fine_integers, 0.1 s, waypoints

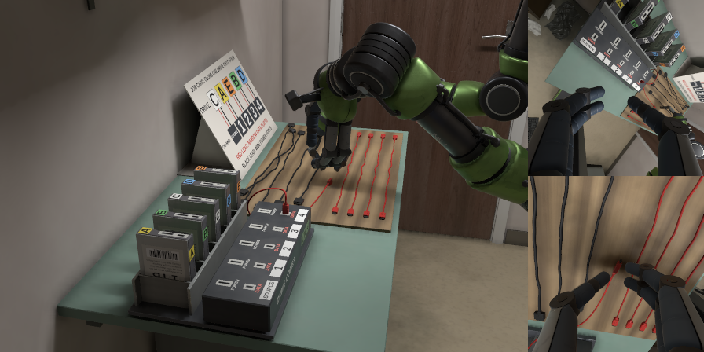R 525 -296 66, 0 0 -100, -93 -36 0, 20, tips 0 -17 146, 12 21 147, -12 18 147. L 466 224 324, 27 -27 -92, 52 -76 38, 32, tips 0 25 146, 12 -24 146, -12 -24 147. Base. Camera 315 1092 690, 24 -87 -43, -96 -26 -2
52513,-29551,6565,25844,-17773,-2,1979,0,-1724,14583,1151,2108,14712,-1151,1822,14680,46612,22353,32384,26526,8401,2564,3182,0,2497,14565,1152,-2393,14644,-1151,-2398,14673,0,0,0

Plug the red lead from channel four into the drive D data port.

52360,-29584,3709,25944,-17755,39,1983,0,-1717,14586,1152,2118,14707,-1151,1812,14684,46672,22280,32329,26520,8353,2546,3201,0,2500,14588,1151,-2388,14676,-1152,-2435,14682,-2,51,1
